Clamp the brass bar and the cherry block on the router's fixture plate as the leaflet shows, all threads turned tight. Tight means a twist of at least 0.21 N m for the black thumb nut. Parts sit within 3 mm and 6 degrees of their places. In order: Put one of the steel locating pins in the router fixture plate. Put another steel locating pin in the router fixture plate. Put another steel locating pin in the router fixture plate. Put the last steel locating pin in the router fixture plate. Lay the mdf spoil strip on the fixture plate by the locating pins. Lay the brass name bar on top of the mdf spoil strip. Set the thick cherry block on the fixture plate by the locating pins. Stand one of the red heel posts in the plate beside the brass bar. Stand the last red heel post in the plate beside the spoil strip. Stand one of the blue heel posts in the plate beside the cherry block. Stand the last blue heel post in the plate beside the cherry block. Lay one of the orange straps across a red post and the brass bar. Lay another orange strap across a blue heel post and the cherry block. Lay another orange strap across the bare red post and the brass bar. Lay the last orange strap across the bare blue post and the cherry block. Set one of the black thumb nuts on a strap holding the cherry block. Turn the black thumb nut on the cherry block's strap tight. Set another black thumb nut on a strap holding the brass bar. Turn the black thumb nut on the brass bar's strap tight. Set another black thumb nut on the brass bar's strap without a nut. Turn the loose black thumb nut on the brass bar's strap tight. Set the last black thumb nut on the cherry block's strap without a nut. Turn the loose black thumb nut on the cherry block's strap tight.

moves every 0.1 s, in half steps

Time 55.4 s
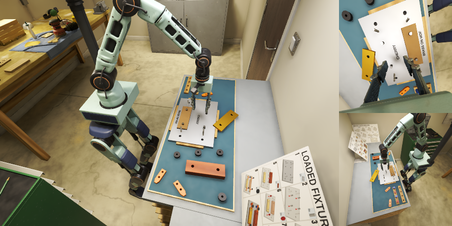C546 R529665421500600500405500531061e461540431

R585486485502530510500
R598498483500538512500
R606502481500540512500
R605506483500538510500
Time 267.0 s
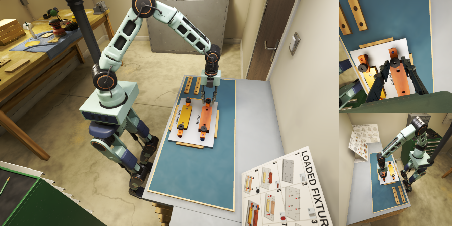C546 R541671440501600501599499490040e471550451

R500502500502384502500
R500500500502382502500
R500500500502384500500
R498500502502384500500
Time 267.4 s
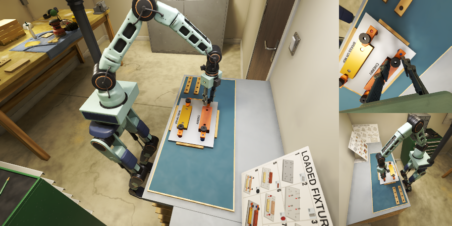C546 R541672440499600501570499571040e472549443

R498500502500384500500
R500500500500384500500
R500500500502384500500
R500500500502382500500
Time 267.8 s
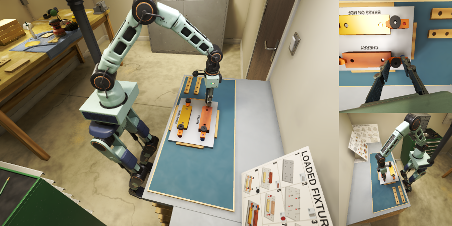C546 R541672440499600500490499599040e473549435

R500500500502384500500
R500500500500382500500
R500500500500384500500
R498500502502384500500
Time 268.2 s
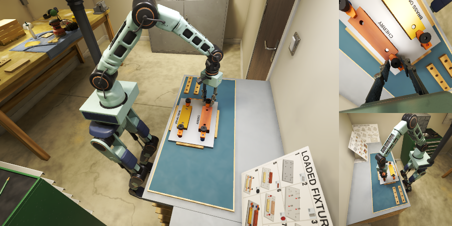C546 R541671440499600499416500554040e474549428

R500500500502382500500
R500500500502382500500
R500500500502384500500e501504473
R498500500500384498500
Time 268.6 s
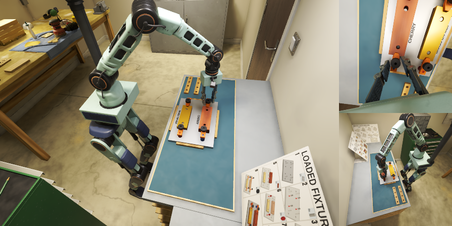C546 R541671440500600499405499468040e474550421

R498500500500384498500
R500500500502384500500
R502500500502382500500
R502500500502384500500
